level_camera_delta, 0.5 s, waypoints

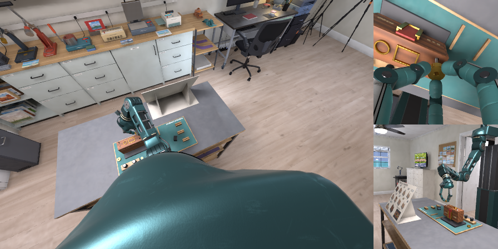R -313 687 341, 0 100 -1, 93 0 36, 19, tips 0 -16 153, 15 9 152, -16 9 152. Base. Camera 858, 0 87 50, 100 0 0

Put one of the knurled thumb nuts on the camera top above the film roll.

R501525500501500501486t500510496i489494495m513493493 B500500500
